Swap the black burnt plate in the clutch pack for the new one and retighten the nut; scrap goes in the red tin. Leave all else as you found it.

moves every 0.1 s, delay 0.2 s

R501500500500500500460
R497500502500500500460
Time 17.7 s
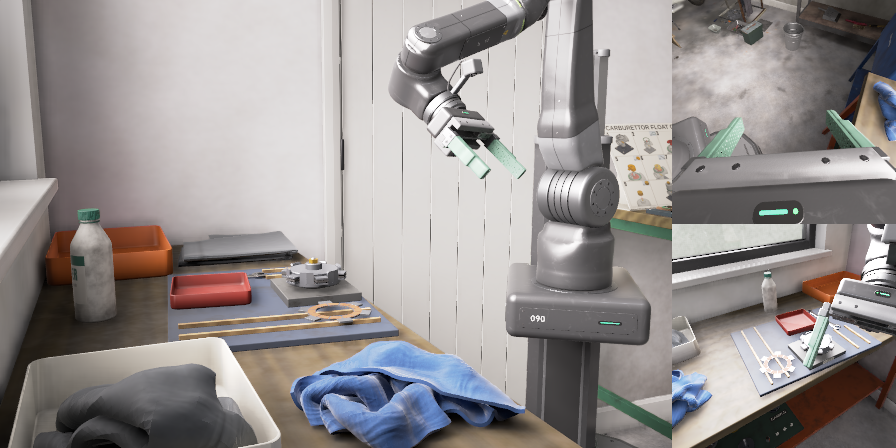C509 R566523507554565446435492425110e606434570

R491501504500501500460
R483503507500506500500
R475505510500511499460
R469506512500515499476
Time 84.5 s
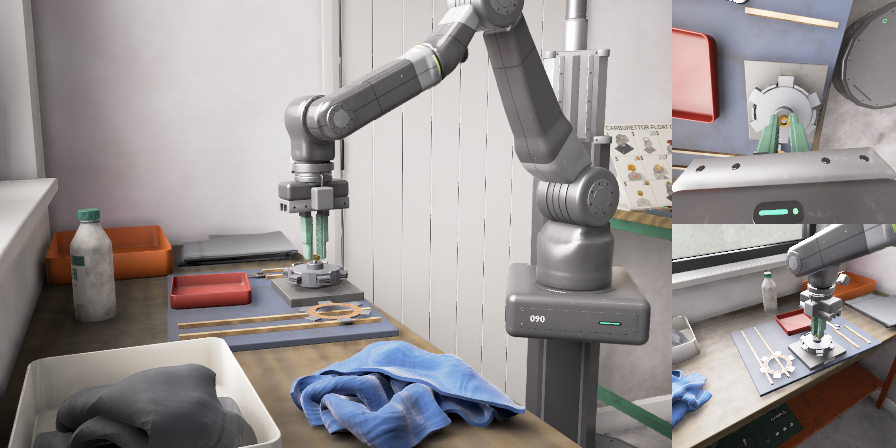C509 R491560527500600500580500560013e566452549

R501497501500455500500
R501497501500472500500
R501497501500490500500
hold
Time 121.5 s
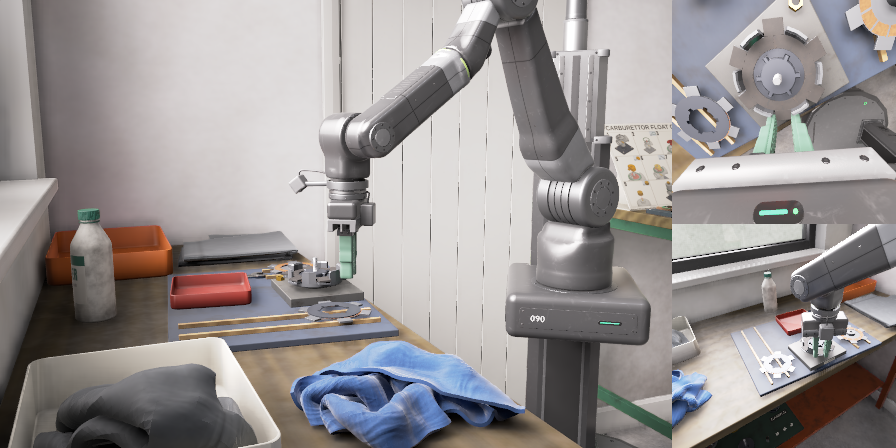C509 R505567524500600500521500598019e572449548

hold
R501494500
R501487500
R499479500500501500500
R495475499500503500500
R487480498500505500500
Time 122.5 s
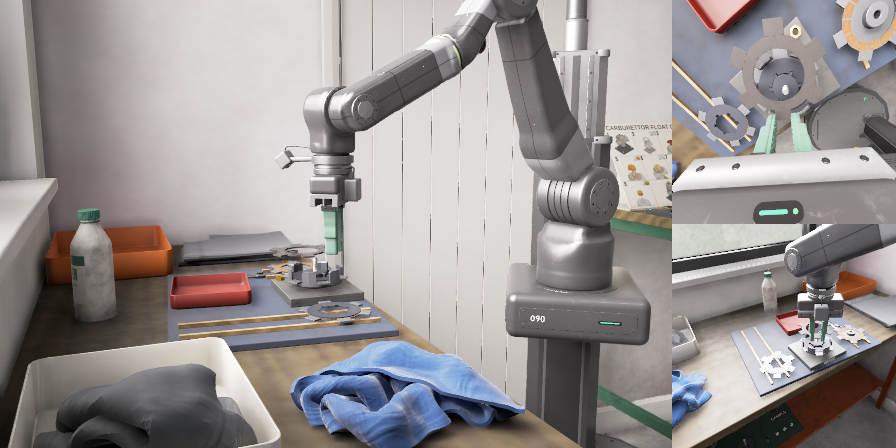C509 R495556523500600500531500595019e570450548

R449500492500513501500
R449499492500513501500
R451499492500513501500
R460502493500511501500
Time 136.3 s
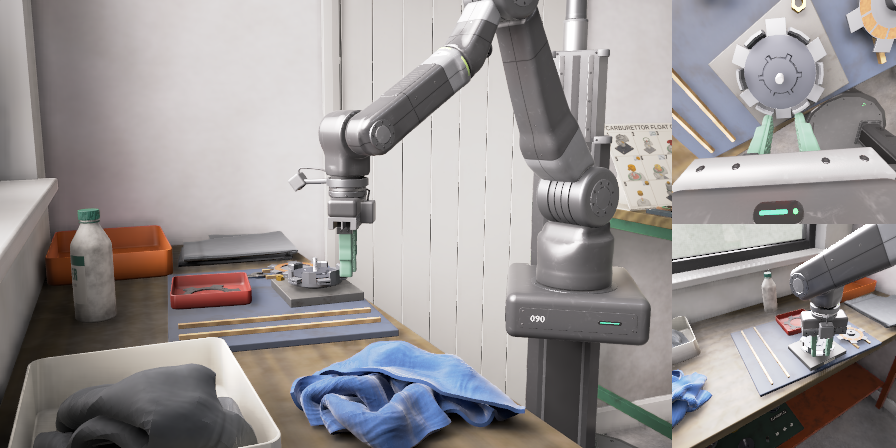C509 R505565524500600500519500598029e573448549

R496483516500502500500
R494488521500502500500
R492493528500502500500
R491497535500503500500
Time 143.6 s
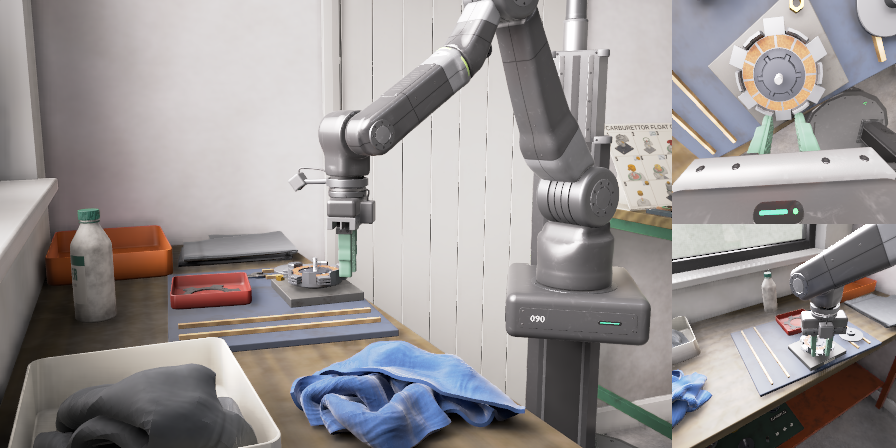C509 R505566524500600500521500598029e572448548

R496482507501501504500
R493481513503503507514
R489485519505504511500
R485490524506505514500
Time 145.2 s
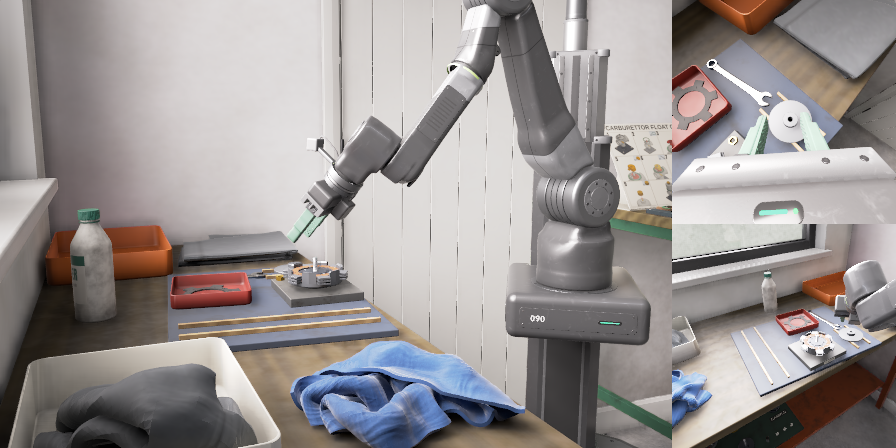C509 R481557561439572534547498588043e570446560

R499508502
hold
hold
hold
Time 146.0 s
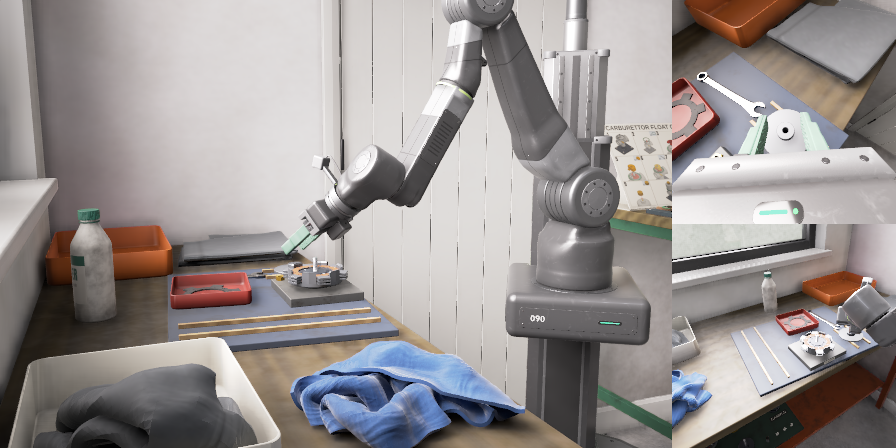C509 R479564564434565538549500587043e563450560

R500512500
R501507500
hold
hold
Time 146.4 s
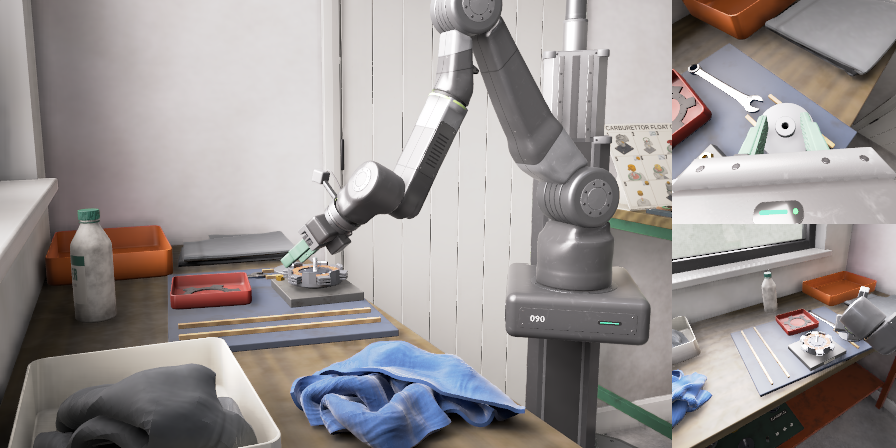C509 R479570564434564538550500587043e559453559

hold
R500499500500500500460
R500499500500500500460
R501499500500500500460
hold
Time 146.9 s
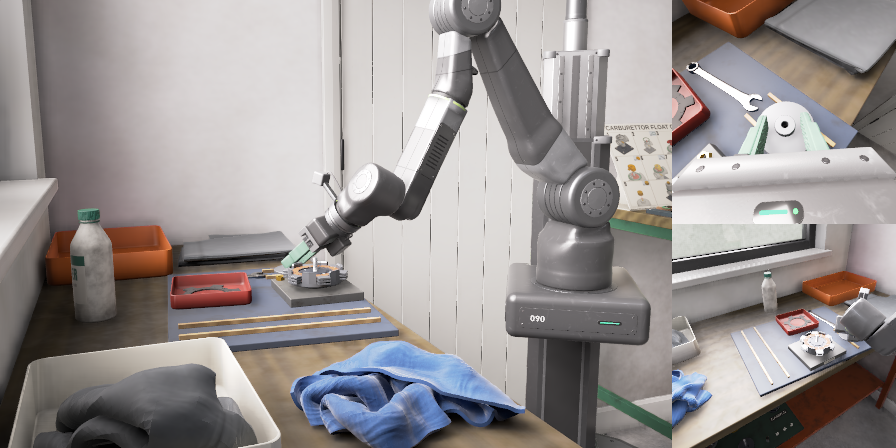C509 R478570564434565538550500587043e559453559

hold
R501500500500500500472
hold
hold
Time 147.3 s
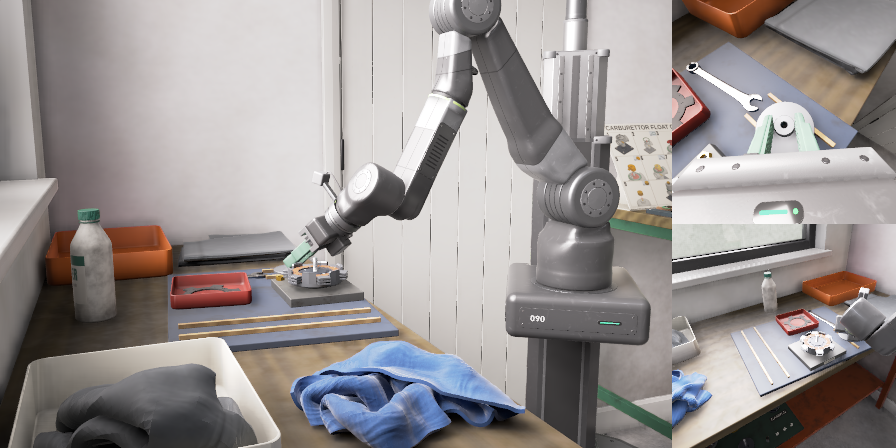C509 R479570564434565538550500587027e559453559

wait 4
R501494500
R501487500
R500476500
R501467500
R502466498
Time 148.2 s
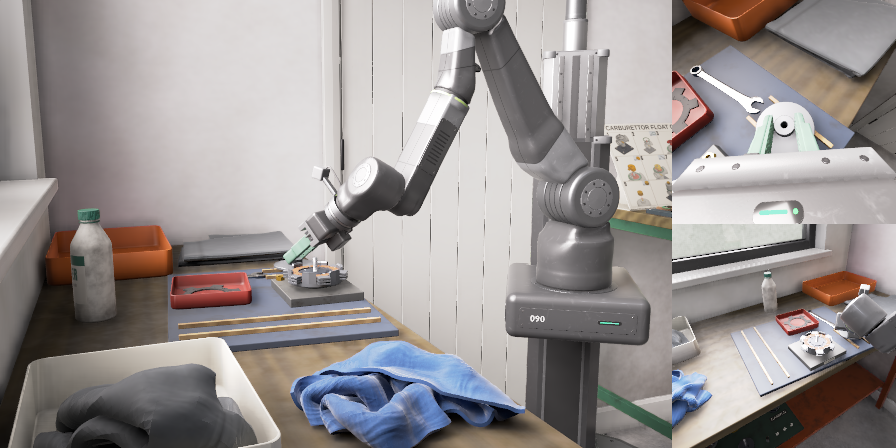C509 R478565564434565538549499587027e563451560

R503471494
R504480488
R506487480
R509494469
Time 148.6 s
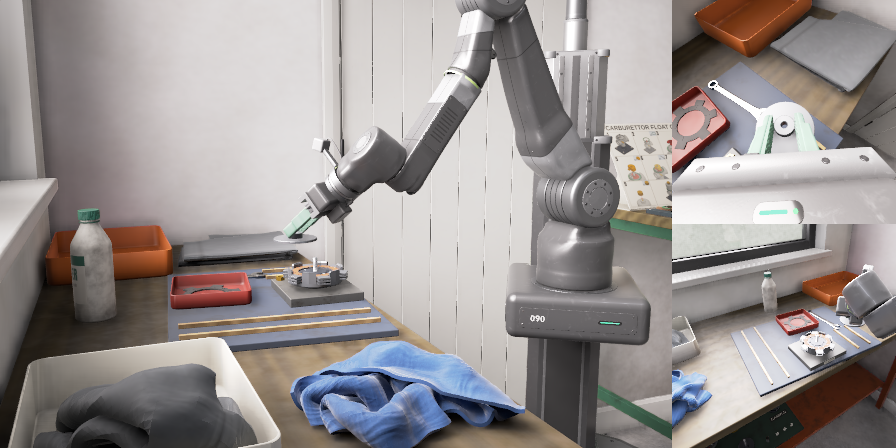C509 R480553561434565538549500587027e572445560

R512498461
R514500455
R515500452
R514500455
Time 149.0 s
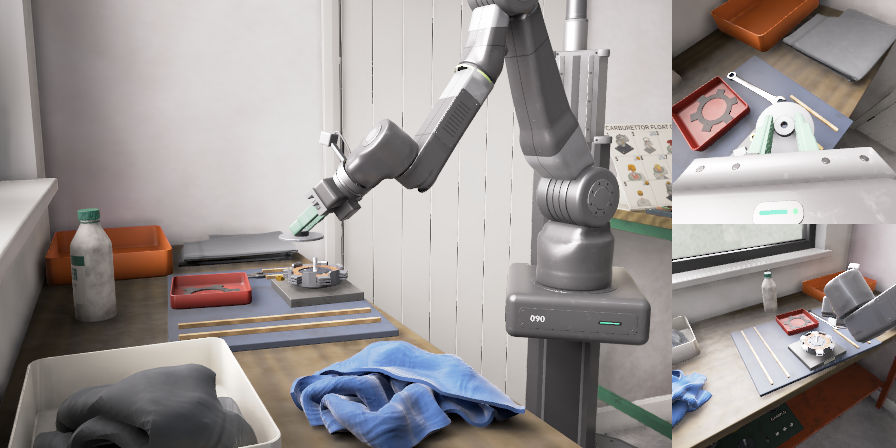C509 R484551545434565538550499587027e576446551

R512502462499501500500
R508505475
R505508487500500500500
R502505496
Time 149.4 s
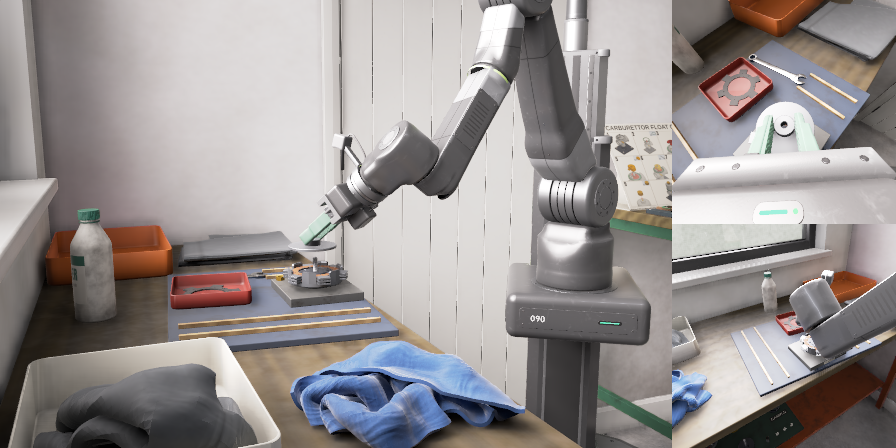C509 R489553529434565538550500586027e577448542

hold
R501499501
hold
hold
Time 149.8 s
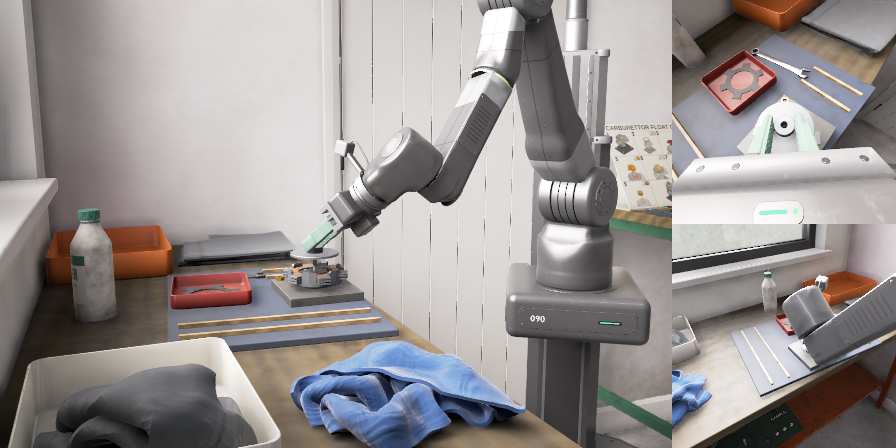C509 R489554528434565538550500587027e577449541

R501500501
R501502501
R501504501
R501504500
R502504500
R501505501
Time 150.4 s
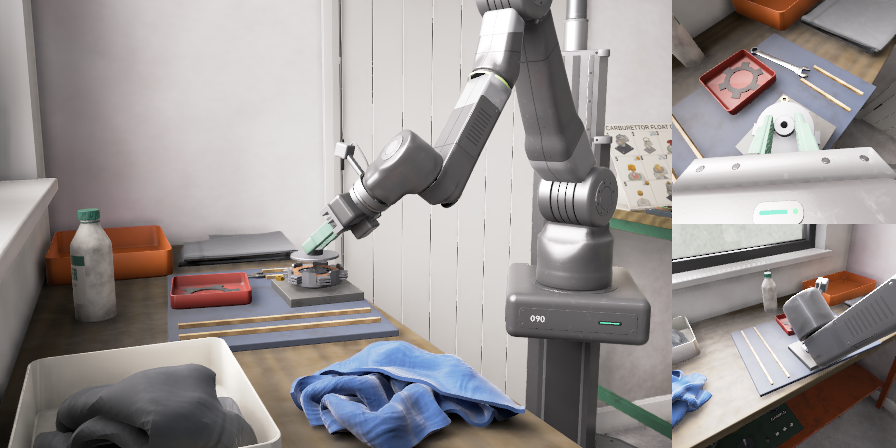C509 R489556528434565538550500587027e576450540

R501505501
R501504500
R501504500
R501505501
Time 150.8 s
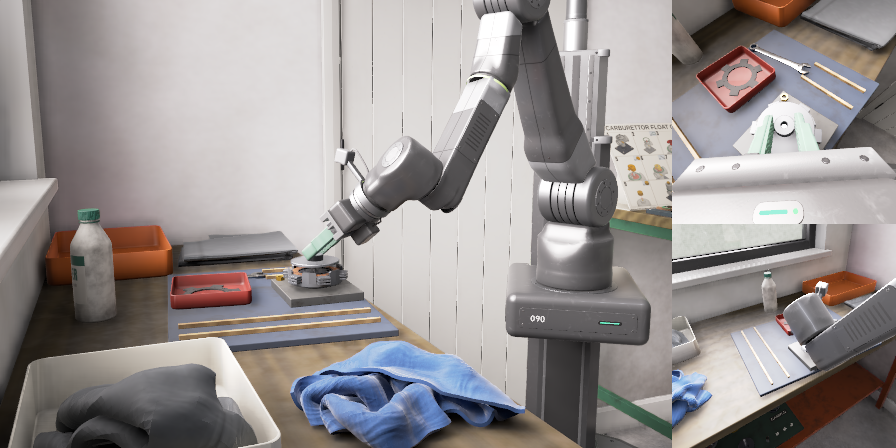C509 R490558528434565538550500587027e574451539

R501505501
R501504501
R501504500
hold
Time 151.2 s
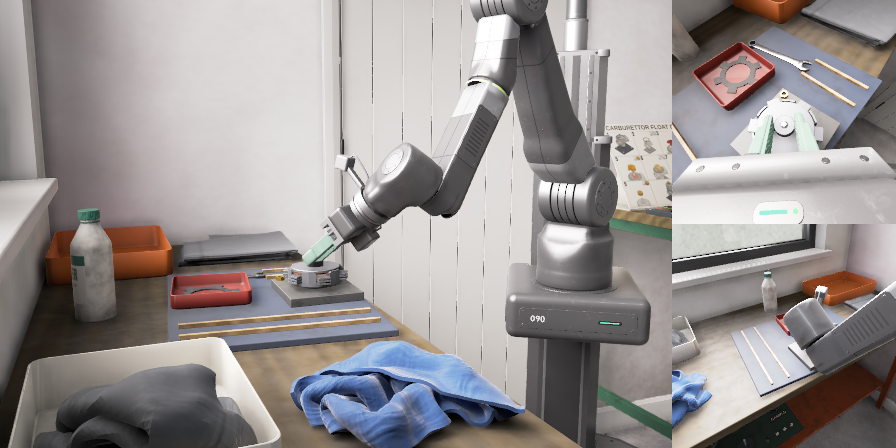C509 R489561528434565538550500587027e573452539

R501499500
hold
hold
R501499501
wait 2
R501499501500500500513
hold
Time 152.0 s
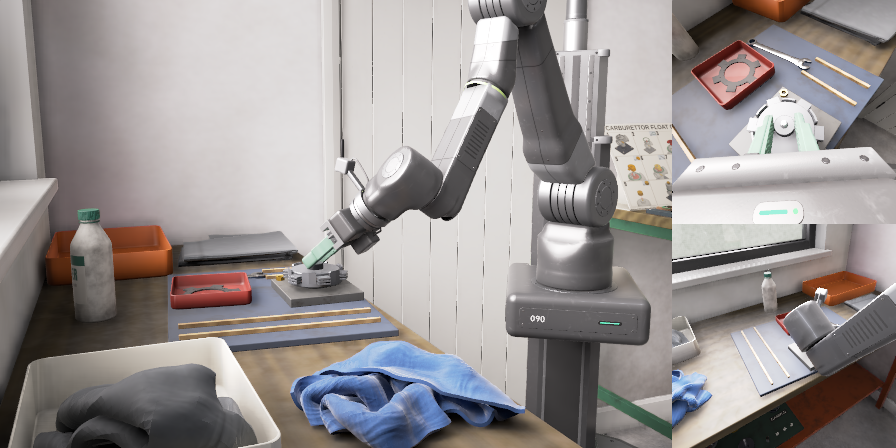C509 R489562528434565538550500587027e573452538

hold
hold
R501499500
R501496500
R500491501
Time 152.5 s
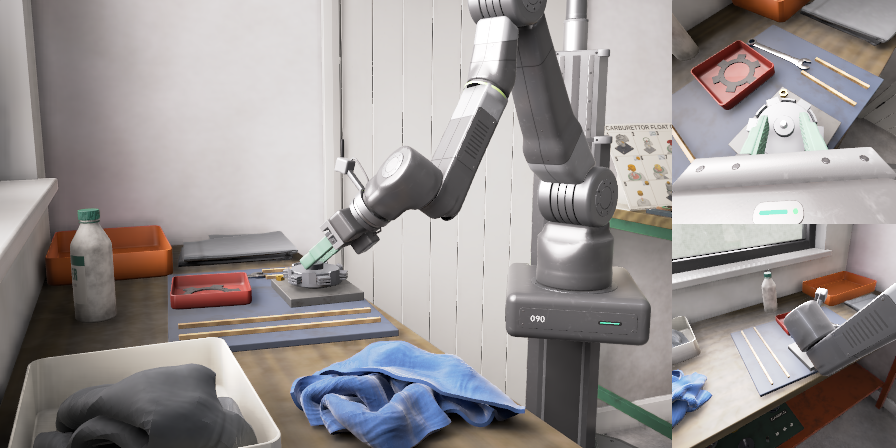C509 R489562528434565538550500587040e573452538

R497487503498499497500
R494487505496498492486
R491490506495497488500
R489493507494496485500
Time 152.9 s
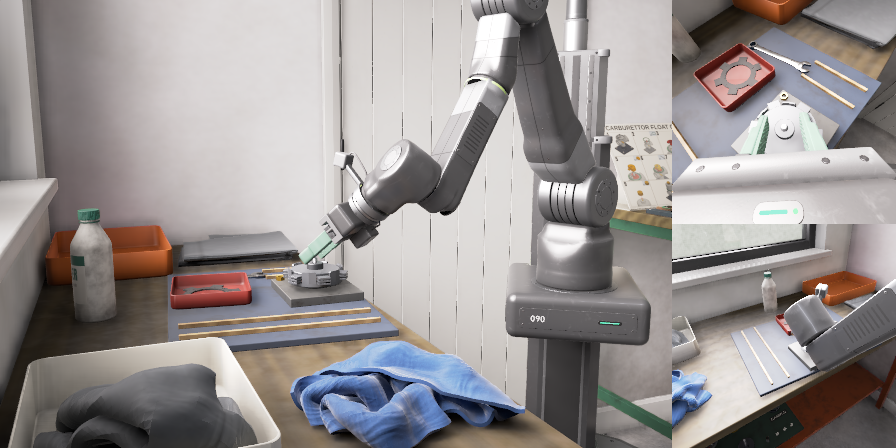C509 R488558529436568536549499587040e575449542

R488497508493495484500
R488499508492495483500
R489501508493495483500
R489502508493495483500
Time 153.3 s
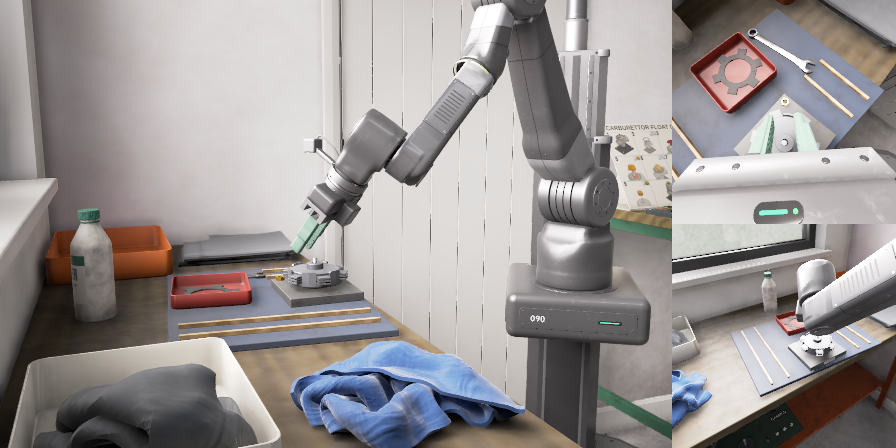C509 R483556532451583526543497590026e574448547

R489504508493495483500
R490506507492494483500
R492508506492494484500
R494511505493495484500
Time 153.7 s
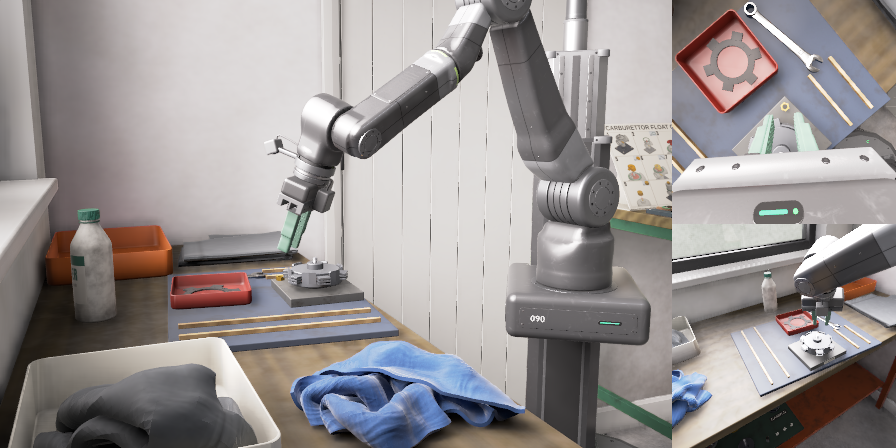C509 R477557535473595513536497593026e566451550

R497514503494496485500
R499515502495496488500
R501511501496498493500
R501504501498499497500
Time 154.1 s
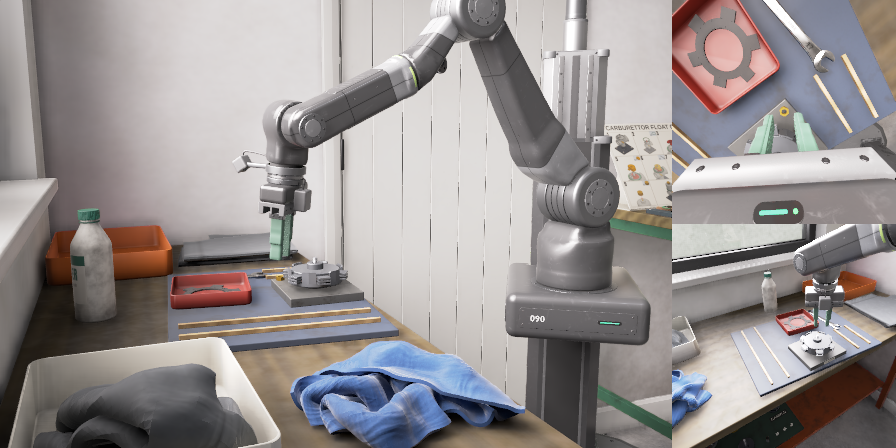C509 R475563537495600502528499596026e555458551

hold
hold
R501500500
R501504500
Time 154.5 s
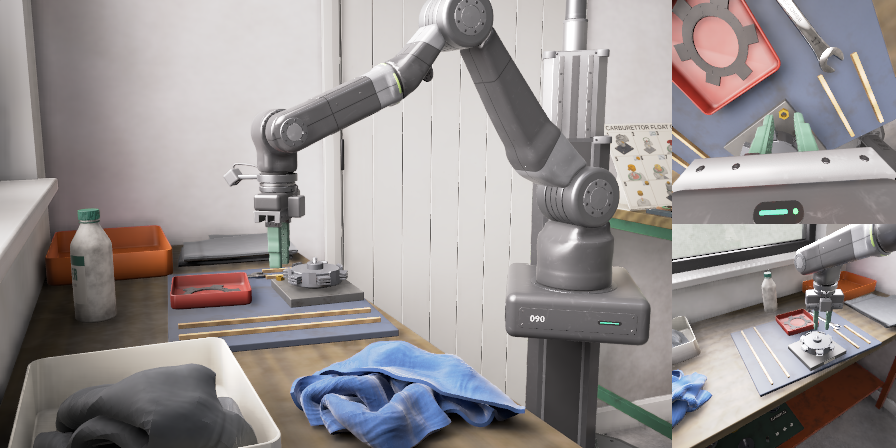C509 R475565537500600500527500596026e554459552

R501508500
R502510500
R502510500
R501508500
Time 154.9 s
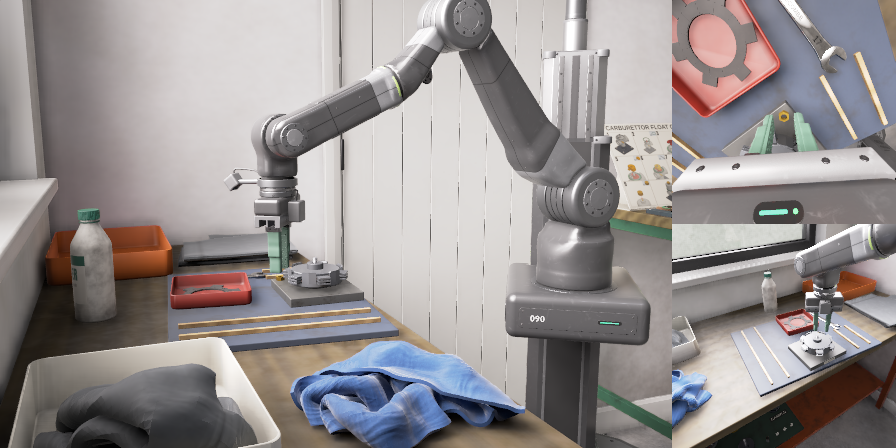C509 R475568537500600500527500596026e553460551

R501506500
hold
hold
R500499500500500500474
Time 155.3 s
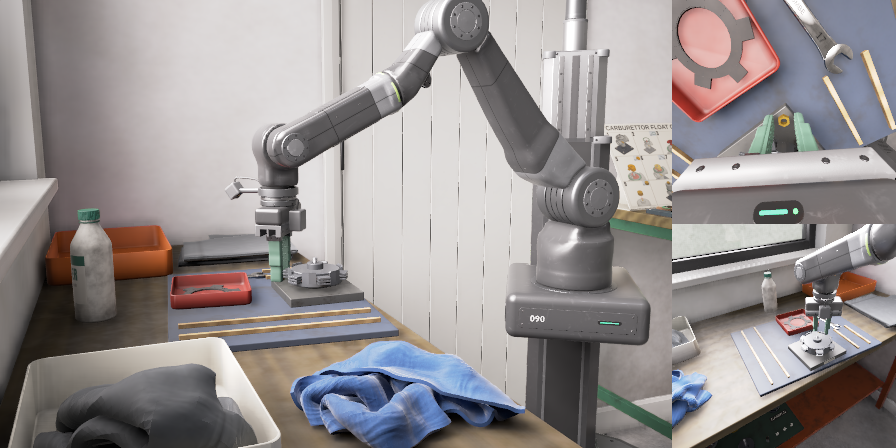C509 R475571537500600500527500596026e552462550

hold
R501499501
hold
hold
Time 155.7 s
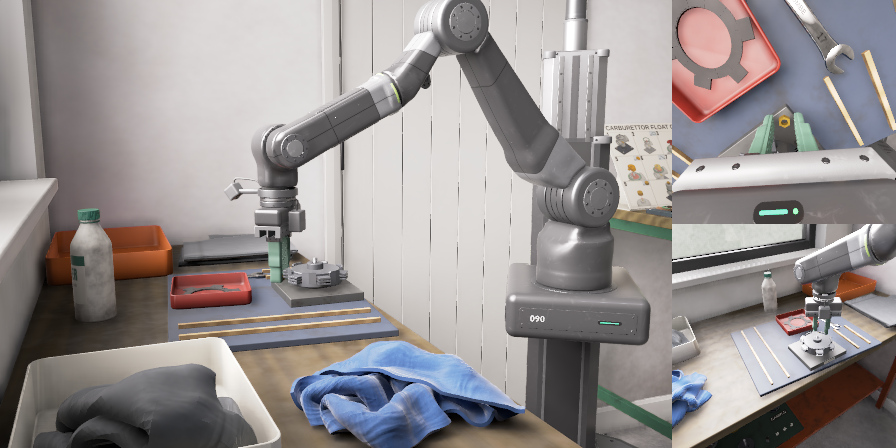C509 R475571537500600500527500596026e552462550

hold
hold
hold
hold
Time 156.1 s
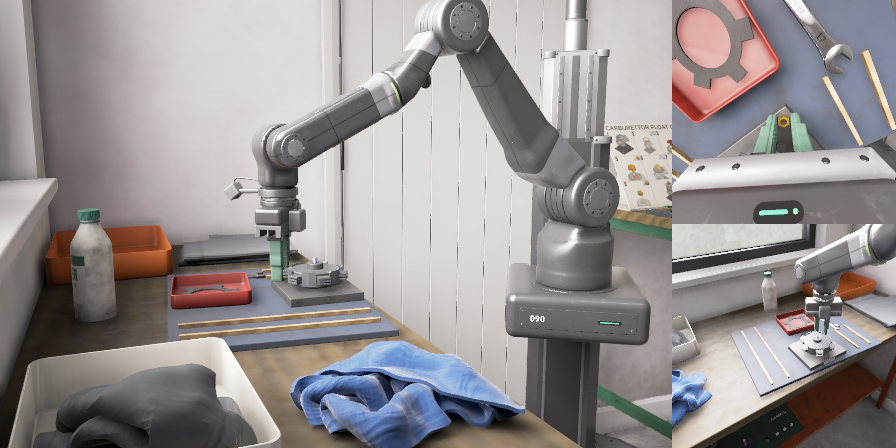C509 R475571537500600500527500596013e552462550

hold
R501494500
R501488500
R501480500500496500500
R501475500500491500500
R503475499500490500500
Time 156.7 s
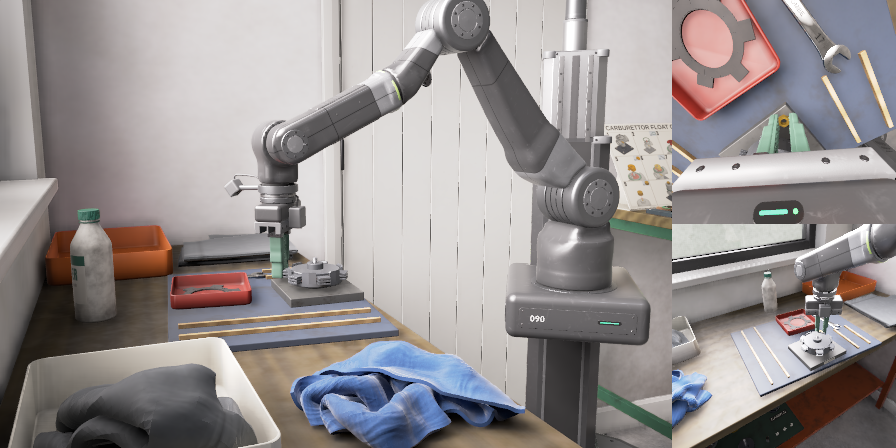C509 R475568537500600500526500597013e553460551

R506480498500491500500
R509485495500491500500
R512488493500491500500
R516493491500490500500
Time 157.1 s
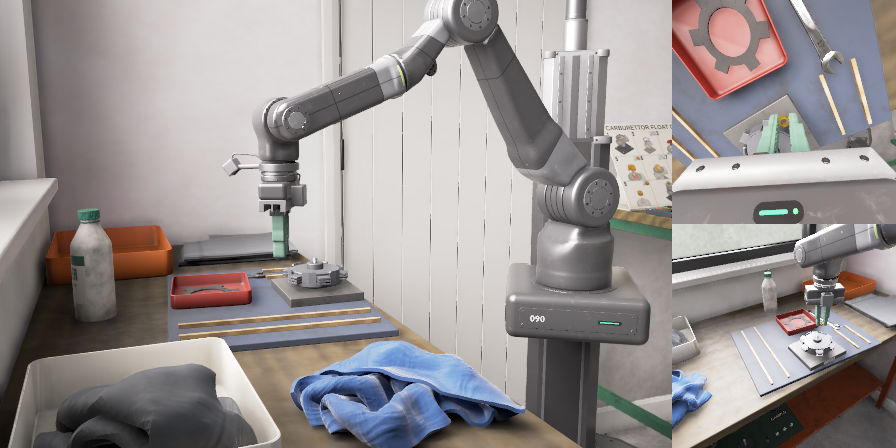C509 R477559536500600500512500599013e558456552

R520496489500489500500
R524499486500488500500
R525501485500487500500
R520504489500491500500
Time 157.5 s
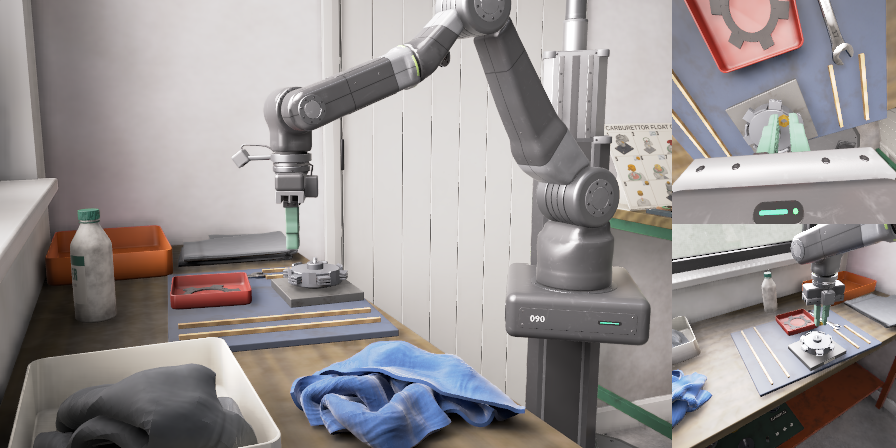C509 R484556531500600500496500600013e564452551

R512505494500496500500
R506504497
hold
hold
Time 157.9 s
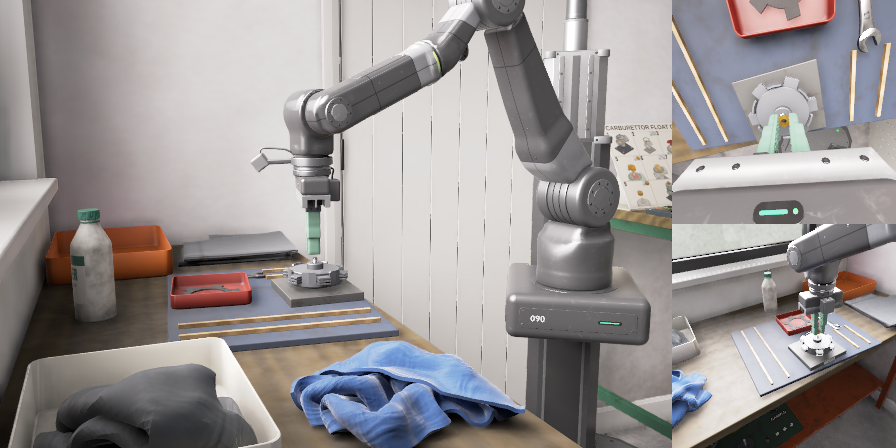C509 R491558527500600500485500599013e567451549

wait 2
R501500501
R501502501
R501504501
R501504501
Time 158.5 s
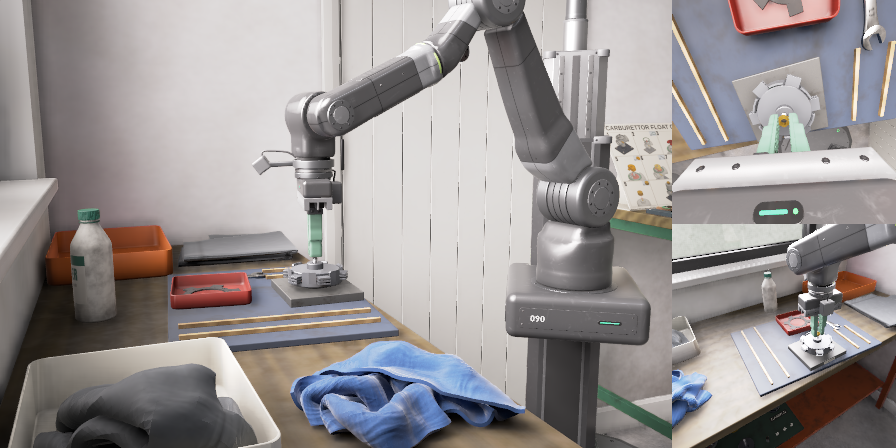C509 R491559527500600500485500599013e567451549

R501503500
R501499500
hold
hold
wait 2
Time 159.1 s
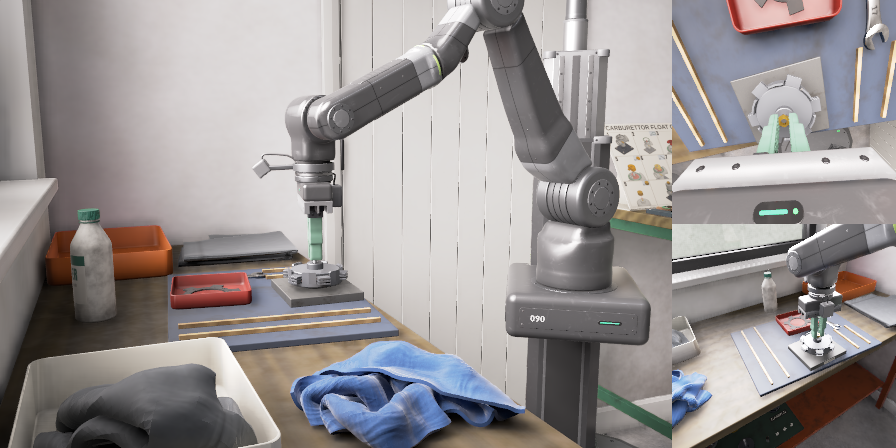C509 R491560527500600500485500599013e566451549

hold
R501499501500522500500
R501499501500545500500
R501499501500554501500
R501499501500554501500
R501499501500554500500
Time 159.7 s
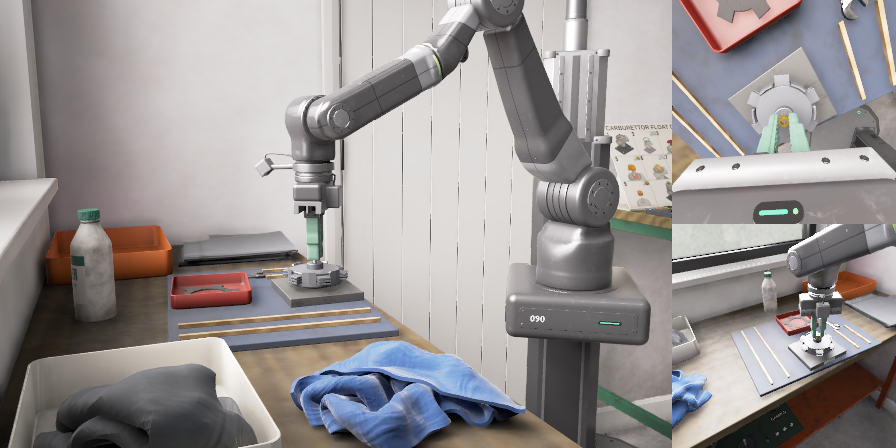C509 R491560527500600500537500593013e566451549

R501499501500555500500
R501499501500555500500
R501499501500555500500
R501499501500555500500
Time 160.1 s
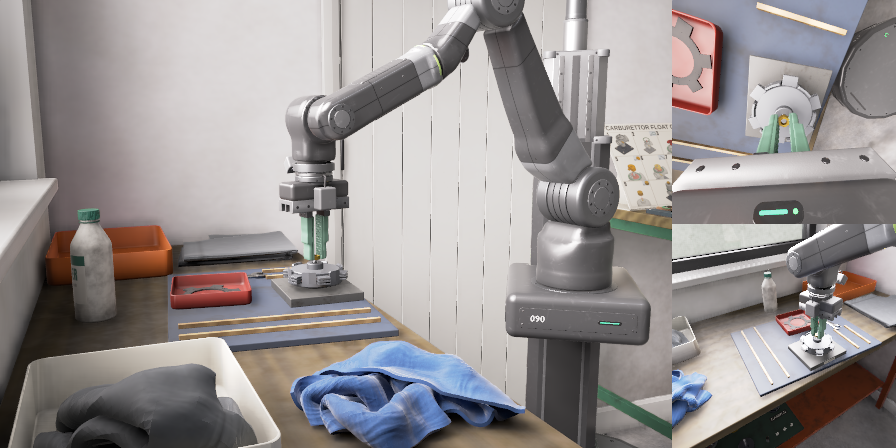C509 R491560527500600500593500537013e566451549

R501499501500554500500
R501499501500554500500
R501499501500555500500
R501499501500555500500
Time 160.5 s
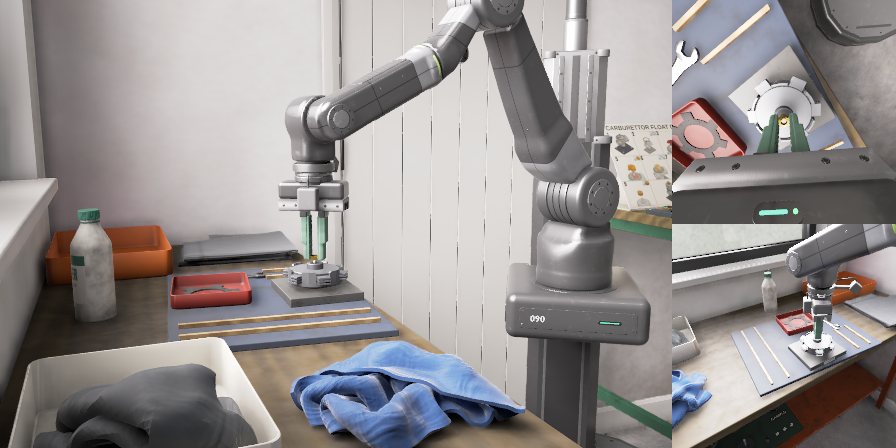C509 R491560527500600500591500457013e566452549

R501499501500555500500
R502500501500554500500
R502500501500554500500
R502500501500555500500
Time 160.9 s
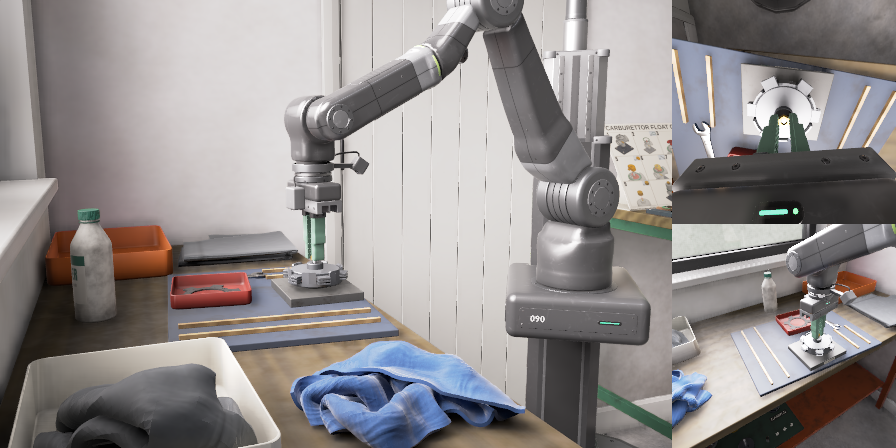C509 R491560527500600500540500408013e566452549

R502500501500555500500
R502500501500555500500
R502500501500554500500
R502500500500554500500
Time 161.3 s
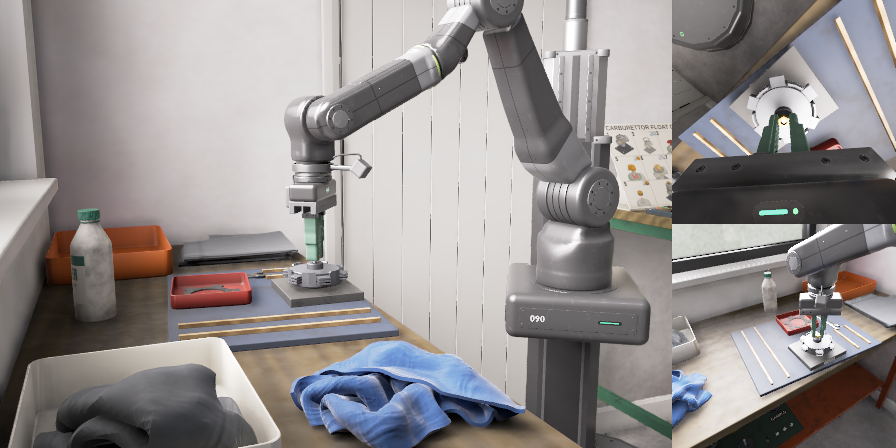C509 R491560527500600500451500413013e566452549

R501500500500555500500
R501500500500555500500
R501500500500555500500
R501500500500554500500
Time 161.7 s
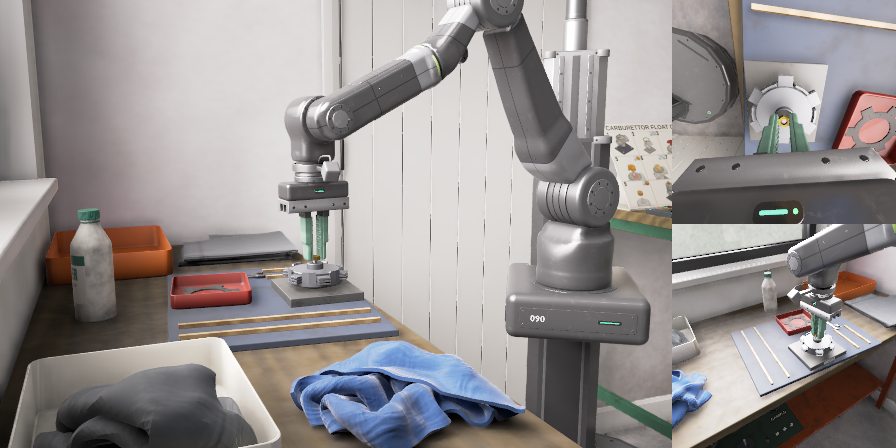C509 R491560527500600500403500476013e566452549

R501500500500554500500
R501500500500555500500
R501500500500551500510
R501500500500532500509
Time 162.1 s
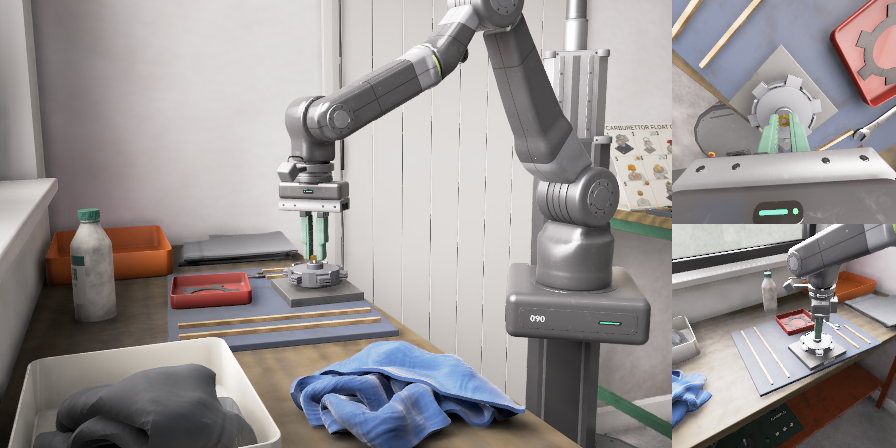C509 R491560527500600500416500554013e566452549

hold
R501500500500502500500
hold
hold
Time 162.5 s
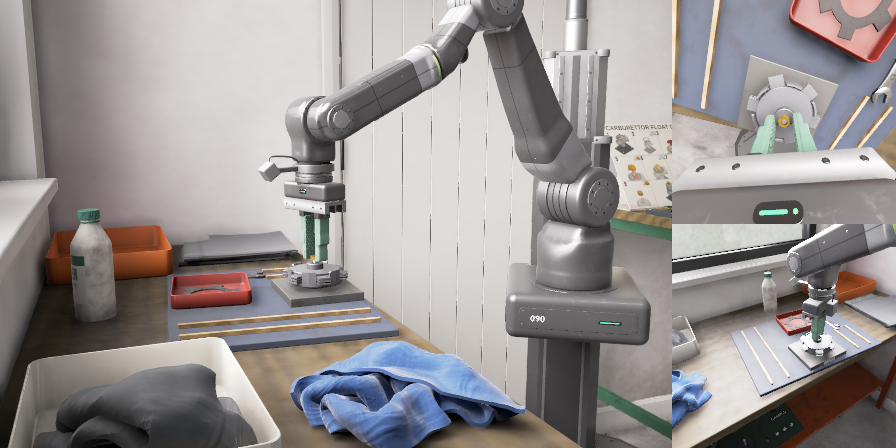C509 R491560527500600500435500576022e566452549

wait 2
R501499501500477500500
R501499501500455500500
R501499500500447500500
R501499500500446500500
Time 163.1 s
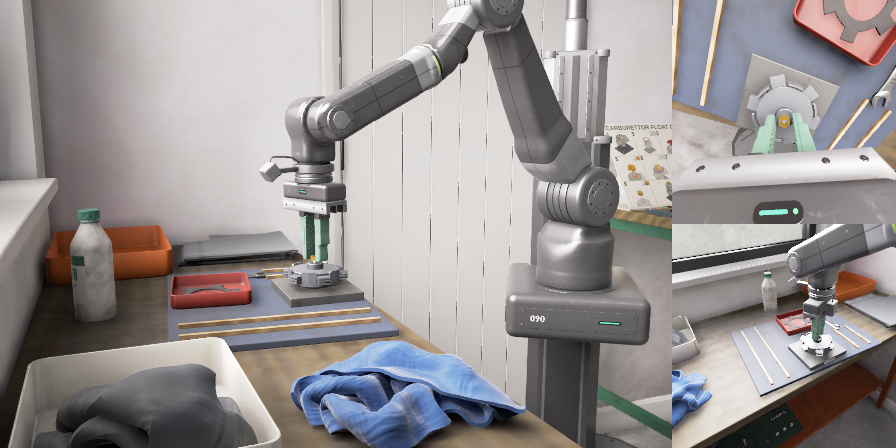C509 R491560527500600500419500559022e566452549

R501499500500446500500
R500499501499447500500
R500499501499446500500
R501499500500446500500
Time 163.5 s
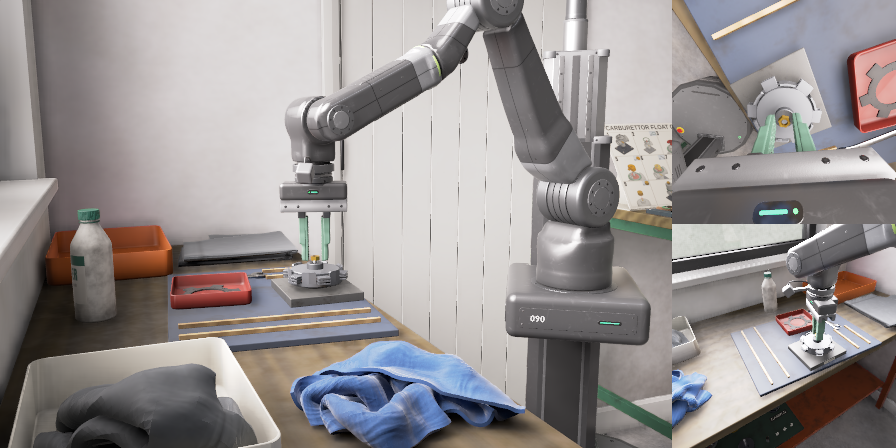C509 R491560527500600500401500483022e566452549

R501499500500446500500
R501499500500446500500
R501499501500446500500
R501499500500446500500
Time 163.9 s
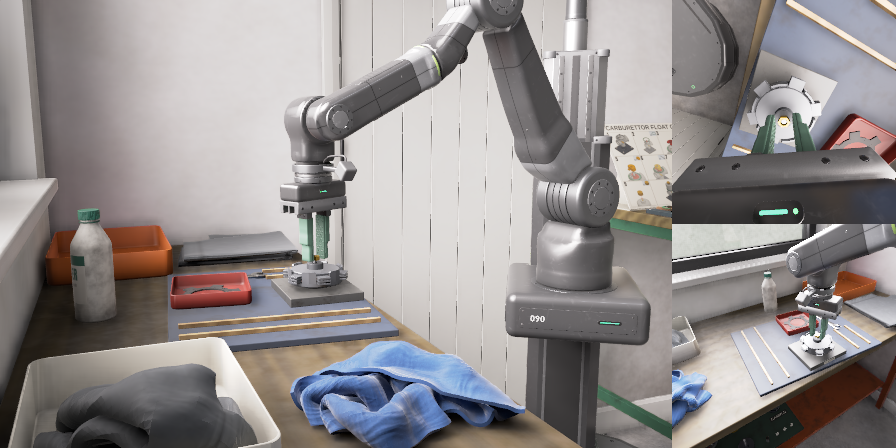C509 R491560527501600500444500417022e566452549

R501499500500447500500
R501499500500447500500
R501499501500446500500
R501499501499446500500
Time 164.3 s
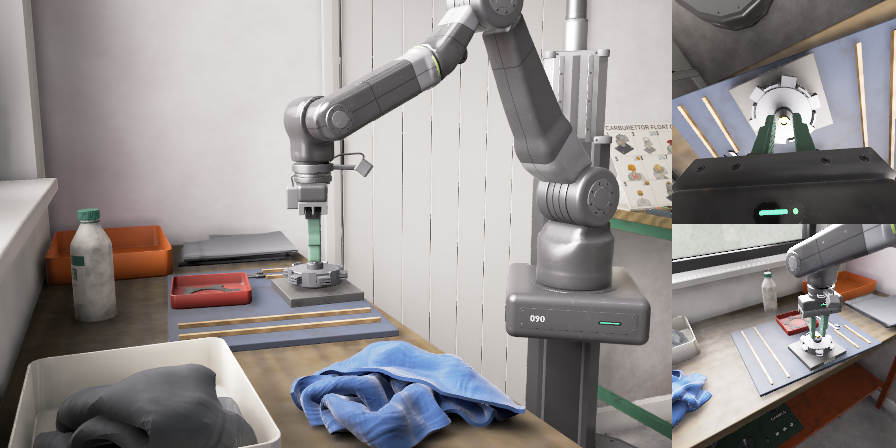C509 R491560527501600500521500402022e566452549

R501499500499446500500
R501499500500446500500
R501499500500446501500
R501499501500447501500
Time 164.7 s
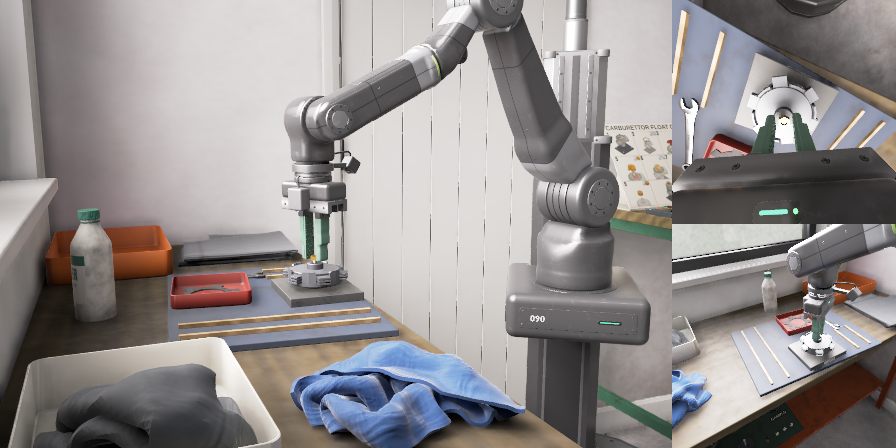C509 R491560527501600500585499448022e566452549

R501499501500447500500
R501499500500446500500
R501500500500446500500
R501499501500446500500
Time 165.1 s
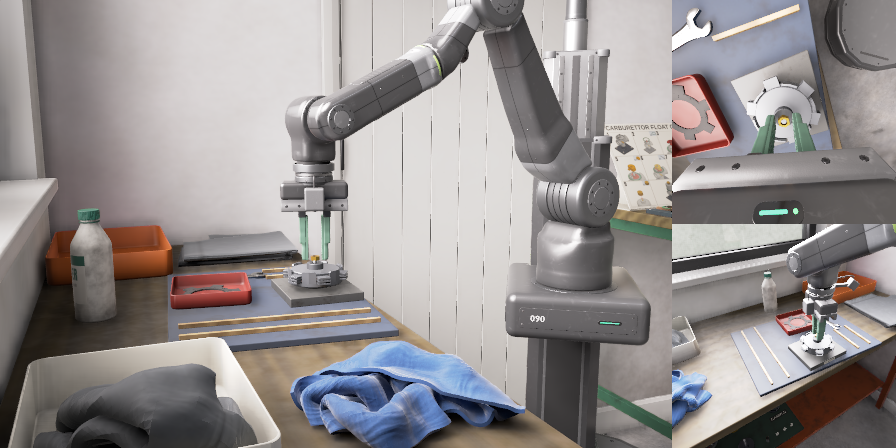C509 R491560527500600500597500525022e566452549

R501499501500446500500
R501499500500450500500
R501499500500469500500
R501499500500489500500
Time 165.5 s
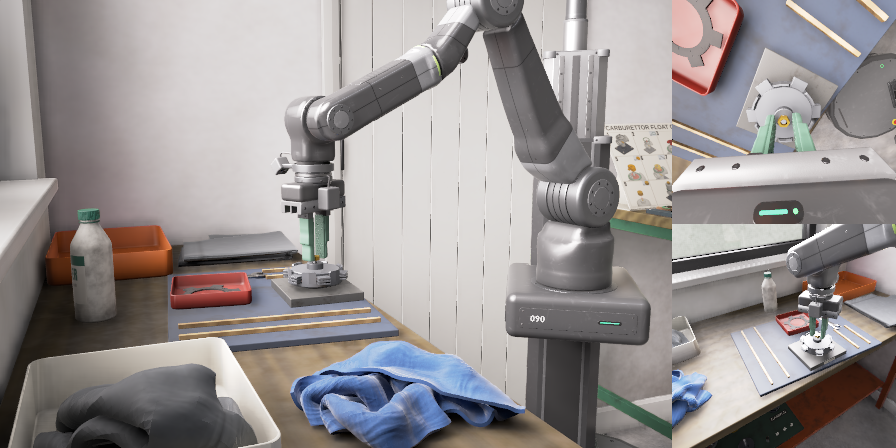C509 R491560527500600500550500587022e566452549

hold
R501499500500500501478
hold
R501499501
